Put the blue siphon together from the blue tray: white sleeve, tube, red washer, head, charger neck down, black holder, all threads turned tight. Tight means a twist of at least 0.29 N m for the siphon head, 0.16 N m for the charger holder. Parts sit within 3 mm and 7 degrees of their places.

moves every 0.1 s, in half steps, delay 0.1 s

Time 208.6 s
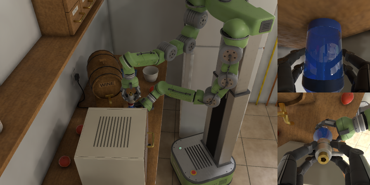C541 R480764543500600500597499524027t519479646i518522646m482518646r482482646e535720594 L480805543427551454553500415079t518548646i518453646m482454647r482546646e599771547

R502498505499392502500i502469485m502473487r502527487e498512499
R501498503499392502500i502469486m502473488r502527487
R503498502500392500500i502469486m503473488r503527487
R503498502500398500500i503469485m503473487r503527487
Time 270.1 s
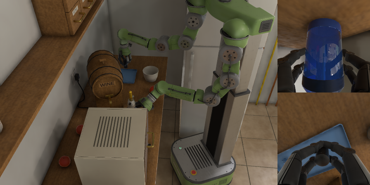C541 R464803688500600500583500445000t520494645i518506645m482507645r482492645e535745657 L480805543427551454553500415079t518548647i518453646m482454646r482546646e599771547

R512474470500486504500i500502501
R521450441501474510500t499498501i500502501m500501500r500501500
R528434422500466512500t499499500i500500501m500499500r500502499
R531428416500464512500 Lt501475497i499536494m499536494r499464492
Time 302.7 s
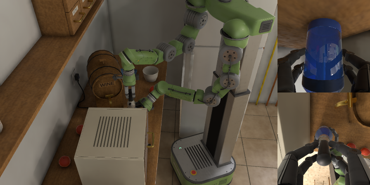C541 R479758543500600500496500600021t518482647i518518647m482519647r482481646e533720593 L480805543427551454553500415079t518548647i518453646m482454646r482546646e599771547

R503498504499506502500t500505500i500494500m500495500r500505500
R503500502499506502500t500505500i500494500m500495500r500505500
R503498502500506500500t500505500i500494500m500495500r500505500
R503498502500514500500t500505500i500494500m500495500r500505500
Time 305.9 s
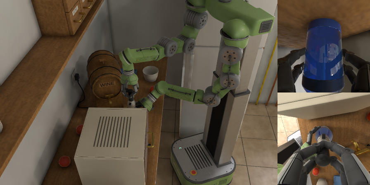C541 R479759543501600499404501529000t520498644i518505645m482504644r482494645e535713595 L480805543427551454553500415079t518548647i518453646m482454646r482546646e599771547

R503496502500608500500e498498499
R502496501500602500500
R502496501500566500500
R503496502500526500500
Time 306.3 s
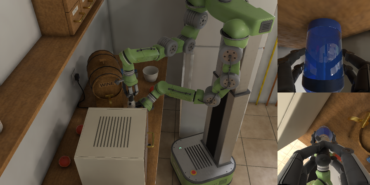C541 R479759543500600500451500587000t520498644i518504645m482504644r482494645e536712595 L480805543427551454553500415079t518548647i518453646m482454646r482546646e599770547

hold
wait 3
R503494502
R503492502
hold
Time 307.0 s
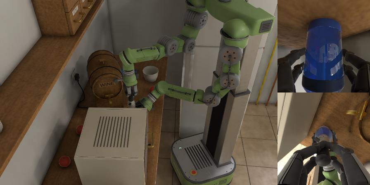C541 R480759543500600500461500592000t520498644i518505646m482504644r482494645e536711595 L480805543427551454553500415079t518548647i518453646m482454646r482546646e599770547

hold
R502494501500498500500t499516490i500470479m500472482r500529482
R502494501500496500500t499504497i500486491m500488493r500514492
R503494502500494500500t499488502i500506499m500507501r500495500
R503494502500486500500t499483503i500514501m500514502r500488502
R503492499500450500500t499483503i500517502m500516502r500487502
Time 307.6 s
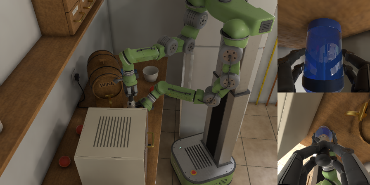C541 R479759543500600500459500591000t520496643i518504645m482506645r482492645e536711595 L480805543427551454553500415079t518548647i518453646m482454646r482546646e599770547

R503496499500412500500t499488502i500515502m500514502r500488502e494520494 Le498500499
R503502502500390500500t499497501i500505501m500505501r500495501
R503502504500386500500i500500501m500499500r500499500
R501500503500384500500t500502500i500498500r500502500
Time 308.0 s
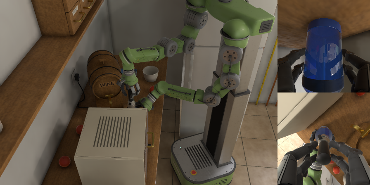C541 R480758543500600500418500558027t519479647i518521647m482522647r482479647e535714594 L480805543427551454553500415079t518548647i518453646m482454646r482546646e599770547

R502498501500384500500e493506496
R502498501500384500500
R503498502500386500500e495500497
R503500502500386500500e498494499 Le497504501
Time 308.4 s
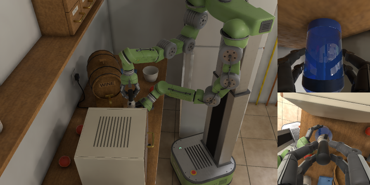C541 R479758543500600500402500478023t519481647i518520647m482519647r482481647e534716593 L480805543427551454553500415079t518548647i518453646m482454646r482546646e599770547

R503500502500386500500
R503498502500386500500e495502497
R502496501500384500500e495498497
R502498501500384500500e497496498
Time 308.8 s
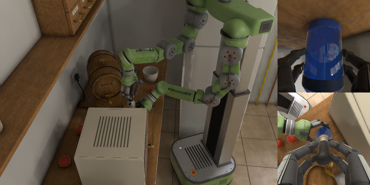C541 R479758543500600500449500414023t519481647i518520647m482519647r482481647e534716593 L480805543427551454553500415079t518548647i518453646m482454646r482546646e599771547

R503500502500386500500e497498498
R503498502500386500500e498500499
R503498502500384500500e498500499
R502498501500384500500e498500499
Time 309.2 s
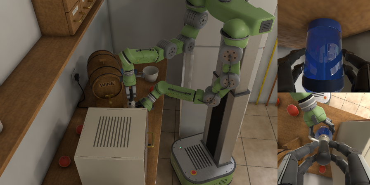C541 R479758543501600500528500404023t519481647i518520647m482519647r482481647e534716593 L480805543427551454553500415079t518548647i518453646m482454646r482546646e599770547

R502498501500386500500e497498498
R502498501500386500500e498498499
R503498504499386502500e498502499
R503498504499384502500e500502500
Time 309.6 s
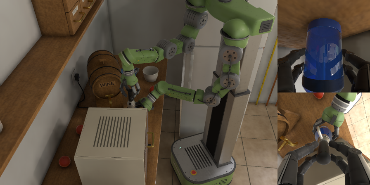C541 R479758543501600501590500455023t519481647i518520647m482519647r482481647e534716593 L480805543427551454553500415079t518548647i518453646m482454646r482546646e599770547

R503498502500384500500
R503498502500386500500e495502497
R503500502500394500500e497502498
R502498501500432500500
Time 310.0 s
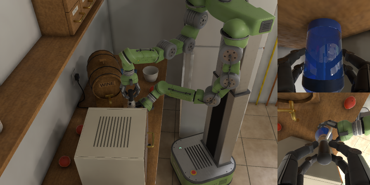C541 R479758543500600500593500536023t519481647i518520647m482519647r482481647e534717593 L480805543427551454553500415079t518548647i518453646m482454646r482546646e599770547

R503498502500472500500
hold
hold
hold
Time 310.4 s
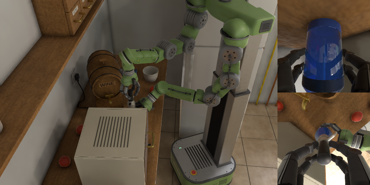C541 R480758543500600500578500562023t519481647i518520647m482519647r482481647e534717593 L480805543427551454553500415079t518548647i518453646m482454646r482546646e599770547

hold
R501500503
R501502503
hold
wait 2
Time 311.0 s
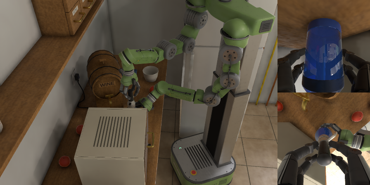C541 R479758543500600500578500562023t519481647i518520647m482519647r482481647e534717593 L480805543427551454553500415079t518548647i518453646m482454646r482546646e599770547

R503498502499502502500t500506500i500494500m500495500r500506500
R503498502499504502500
R503498502500506500500t500506500i500494500m500495500r500506500
R503498502500506500500t500506500i500494500m500495500r500506500
R503498502500506500500t500505500i500494500m500495500r500506500
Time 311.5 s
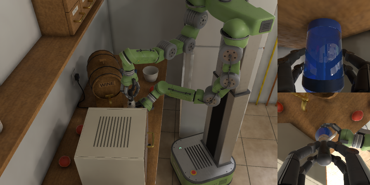C541 R479758543500600500580500560012t519487647i518514647m482515647r482486647e534717593 L480805543427551454553500415079t518548647i518453646m482454646r482546646e599770547

R503498502500514500500t500506500i500494500m500495500r500506500
R503498502500550500500t500506500i500498500m500494500r500507500
R503500502500590500500i500499499m500494499r500501499
R503500502500612500500t500506497i500490496m500491496r500509496
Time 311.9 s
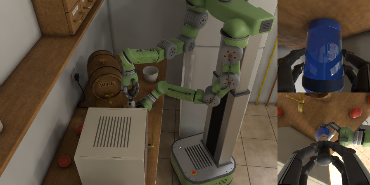C541 R480758543500600500589500546002t519492648i518510648m482511647r482492648e535716594 L480805543427551454553500415079t518548647i518453646m482454646r482546646e599770547

R502500501500616500500t500515491i500475487m500478488r500523487e498482499
R502498501500614500500t499524485i500464477m500467478r500534477e497494498
R502498501500614500500t499525484i500464475m500465476r500536475
R502496501500616500500e500492500
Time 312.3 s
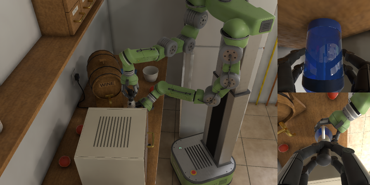C541 R480759543500600501595500468000t520498644i518504645m482506645r482495646e535713594 L480805543427551454553500415079t518548647i518453646m482454646r482546646e599770547

R503496502500616500500m500470479e498500499
R503496502500616500500e498504499
R502496501500616500500e498500499
R501496503500616500500e498498499
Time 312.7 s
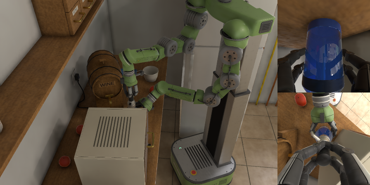C541 R480759543501600501541500409000t520499644i518505645m482503644r482496646e535713594 L480805543427551454553500415079t518548647i518453646m482454646r482546646e599771547

R501496503499616502500e499500502
R502496501499616502500e498496499
R503496502500616500500e500496500
R503496502500616500500e498500499
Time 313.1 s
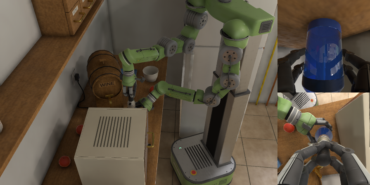C541 R479759543501600500460500408000t520499644i518505645m482503644r482496646e535712594 L480805543427551454553500415079t518548647i518453646m482454646r482546646e599771547

R503496502500608500500e500502500
R502496501499570502500t498518489i500469480m500473482r500531479
Rt498519488i500468478m500471480r500532477
R502494501500506500500t498521487i500466477m500470479r500534476
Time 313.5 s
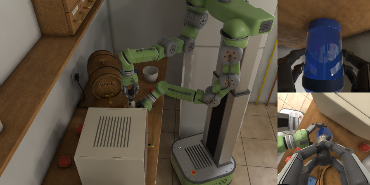C541 R480759543501600500410500456000t520499644i518505645m482503644r482496646e535712594 L480805543427551455553500415079t518548647i518453646m482454646r482546646e599771547

hold
hold
R503496502i500466476r500534475
hold
R503496502499522502500e500502500
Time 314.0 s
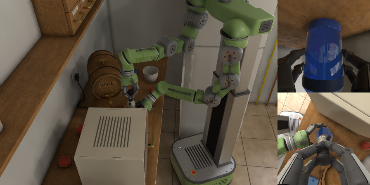C541 R479759543501600500409501458000t520499644i518504646m482503644r482496646e535712594 L480805543427551455553500415079t518548647i518453646m482454646r482546646e599771547

R503496502500558500500e499502497
R502496501500566500500t498521486
R502494501500542500500m500468478
Rt498525485
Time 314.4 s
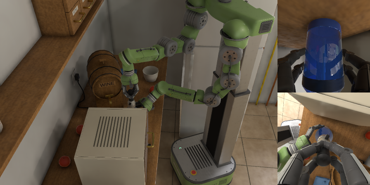C541 R480759543501600499401501485000t520496646i518502645m482505645r482499645e535712595 L480805543427551455552500415079t518548647i518453646m482454646r482546646e599771547

Rt498526484
Rr500530477
R503494502499522502500e497506496 Le496498503
R502494501499558502500e499504497
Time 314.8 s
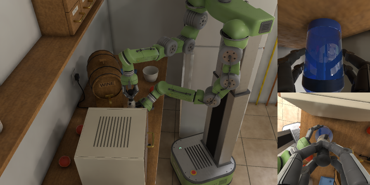C541 R480759543501600500400501491000t520494646i518501644m482506645r482500645e535712595 L480805543427551455552500415079t518548647i518453646m482454646r482546646e599771547

R502494501500566500500e498500499
R502492501500542500500i500471478 Li501536494m501534493r501463492
hold
L503498499499490502500i501535495m501534494r501463492
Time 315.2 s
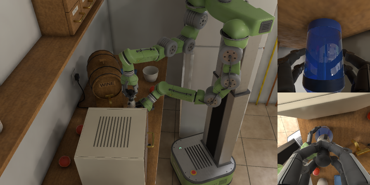C541 R480759543501600500402501521000t520493647i518500644m482507646r482501644e535713594 L480805544425551457550500413079t518548647i518454646m482455646r482546647e600771547

Rm500465476
hold
Rt499525485i500475482m500469480r500525481
R503492502500506500500t499507494i500494494m500488492r500507494
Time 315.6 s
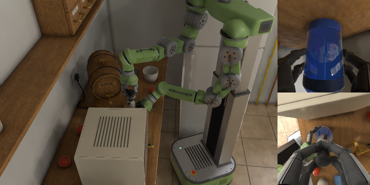C541 R479759543500600500402500521000t520493647i518500644m482507646r482500644e535713594 L480805543425551457550500413078t518548647i518454646m482455646r482546647e600771546

R503494502500502500500t499488499i500518502m500511500r500483502
R503494502499502502500t499483499i500527503m500520501r500474502
Rt499482502i500531504m500522503r500470504
R501490503500510500500t499490501i500536505r500465505
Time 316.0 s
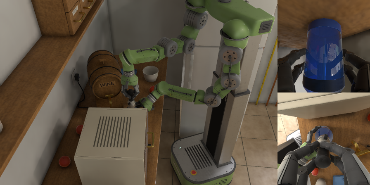C541 R480760543500600500402500517005t519480646i518500640m482519646r482499641e535714594 L480804543426551457550500414079t518548647i518454646m482455646r482546647e600771547

R502488501500510500500t500497500i500541506m500505500r500460506
R502488501500506500500i500546507m500499500r500455507
Ri500551507m500498500r500450507
R502490501500512500500i500554506m500499500r500447506
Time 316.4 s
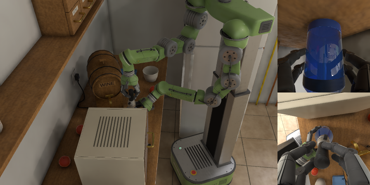C541 R480760543500600500401500516014t519474646i518504639m482527647r482496639e535714594 L479804544425551457550501414078t518548647i518454646m482455646r482546647e600771547

R503472504i500557505r500444505
R504438505i500558505r500442505e495462497
R504408505i500560505r500441505e490452492
R509418505i500501500r500492500e492450493 Li501536494m501534493r501463491e488498505
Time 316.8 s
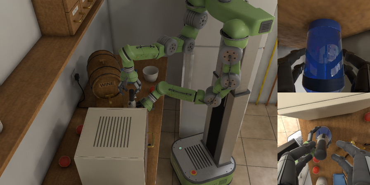C541 R479751543500600499402500520059t519474646i518548647m482526647r482451647e535710594 L480805543426551456552501414079t519548647i518453646m482454646r482546647e600771547

R507444504i500475501r500523501e492464493
R503474502i500472501r500529501e493482496
R503496502i500483500r500521500e495496497
Ri500492499r500511499e497500498
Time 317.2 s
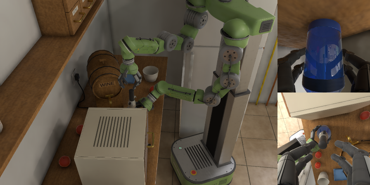C541 R480741543500600500402500522042t519474646i518532647m482526647r482467647e534703593 L480805543427551454553500415079t519548647i518453646m482454646r482546647e599770547

hold
Ri500498500
hold
R500498504 Lt500482498i501527497m501526496r501472495
R496496516 Lt500494500i500509500m500509500r500490500
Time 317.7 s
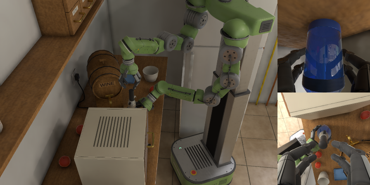C541 R480742543500600500402500522036t519474646i518526647m482526647r482474646e534703593 L480805543427551454554500416079t519548647i518453646m482454646r482546647e598770547

R490492531 Lt500501500i500499500m500499500r500501500
R483490548 Lt500501500i500499500m500499500r500501500
R476486560 Lt500502500i500499500m500499500r500502500
R477486558 Lt500502500i500499500m500499500r500502500
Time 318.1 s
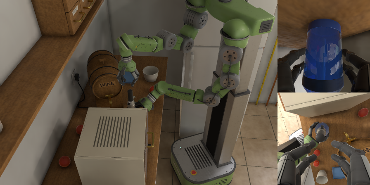C541 R477740550500600500402500522036t519474646i518526647m482526647r482474646e534702596 L480805543427551454554500416083t519550646i518451646m482451646r482548647e598770547

R484488546 Lt500505500i500495500m500494500r500505500
R494494524 L510492506t500509500i500490500m500488500r500511500
L519486511t500509500i500489500m500489500r500511500
R502498501 L536474522
